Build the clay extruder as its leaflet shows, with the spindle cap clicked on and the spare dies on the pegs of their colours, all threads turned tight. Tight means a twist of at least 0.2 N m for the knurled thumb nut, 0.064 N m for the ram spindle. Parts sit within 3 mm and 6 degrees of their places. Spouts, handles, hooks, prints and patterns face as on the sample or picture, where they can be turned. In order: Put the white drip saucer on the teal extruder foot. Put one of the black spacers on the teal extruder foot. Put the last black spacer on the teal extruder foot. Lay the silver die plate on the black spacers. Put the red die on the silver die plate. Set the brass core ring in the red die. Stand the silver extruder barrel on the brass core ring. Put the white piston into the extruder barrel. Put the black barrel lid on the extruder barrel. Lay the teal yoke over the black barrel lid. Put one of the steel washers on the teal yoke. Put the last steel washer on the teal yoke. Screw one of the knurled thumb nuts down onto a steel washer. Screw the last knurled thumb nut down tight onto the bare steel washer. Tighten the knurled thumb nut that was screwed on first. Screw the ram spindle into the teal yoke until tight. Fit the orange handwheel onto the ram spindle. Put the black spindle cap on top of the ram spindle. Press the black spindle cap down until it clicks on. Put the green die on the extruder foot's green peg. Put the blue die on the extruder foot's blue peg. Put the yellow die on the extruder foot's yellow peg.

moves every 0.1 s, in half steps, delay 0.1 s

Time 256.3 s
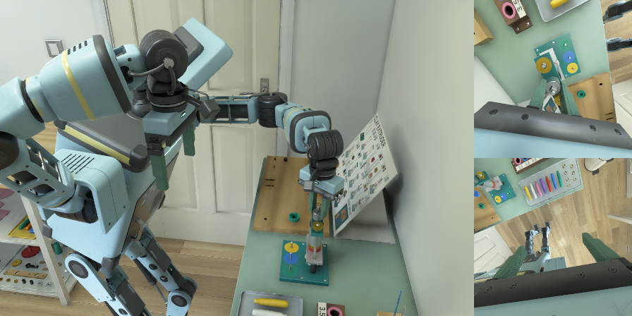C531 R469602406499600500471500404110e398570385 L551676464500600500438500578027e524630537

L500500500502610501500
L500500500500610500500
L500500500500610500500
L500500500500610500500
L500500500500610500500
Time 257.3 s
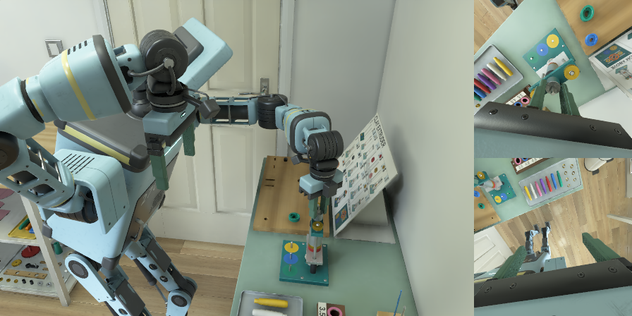C531 R469602406499600500471500404110e398570385 L551677464500600500586500551027e524631536

L500500500500500500510
L500500500500500500506
hold
hold
L500500500500492500500
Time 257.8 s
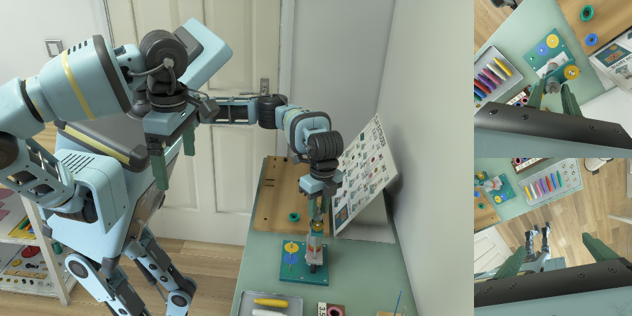C531 R469602406499600500471500404110e398570385 L551677464500600500586500551033e524631536

L500500500500456500500e499492502
L500500500500414500500
L500500500500394500500
L500500500500392500500
L500500500500390500500
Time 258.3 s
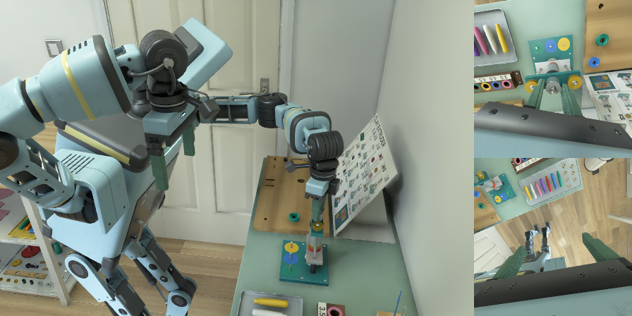C531 R469602406499600500471500404110e398570385 L551677464500600500541500591033e524630536

L500500500500390500500
L500500500500390500500
L500500500500390500500
L500500500500390500500
L500500500500390500500
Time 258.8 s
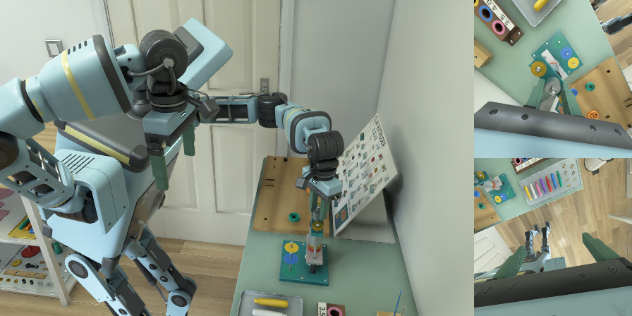C531 R469602406499600500471500404110e398570385 L551677464499600500444499583033e524630536

L500500500500390500500
L500500500502390501500
L500500500503392499500
L500500500501392498500
L500500500500390500500e499490502
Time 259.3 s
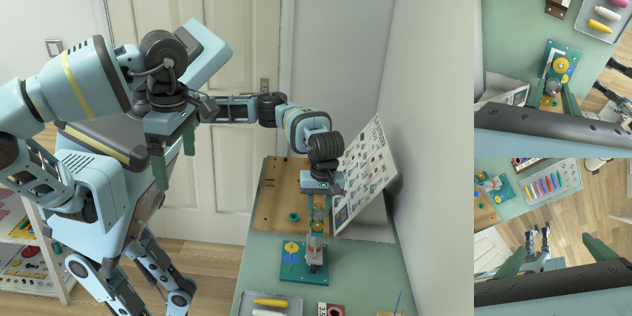C531 R469602406499600500471500404110e398570385 L551677464499600501400499497033e524630536

L500498500500390500500
L500498500501390498500
L498502499500390500500
L500500500500390500500
L500500500500390500500
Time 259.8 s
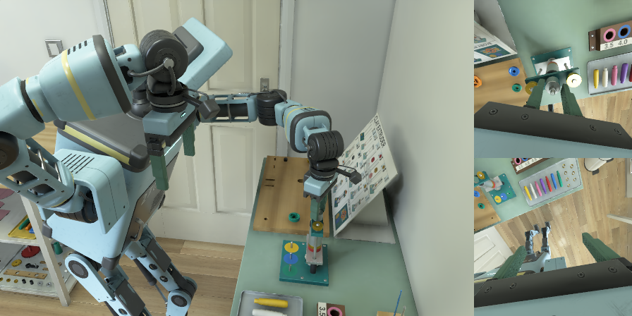C531 R469602406499600500471500404110e398570385 L550677464499600500450500413033e524628536

L500500500500390500500
L500500500502392501500
L500500500503392499500
L500500500501390498500
L500500500500390500500
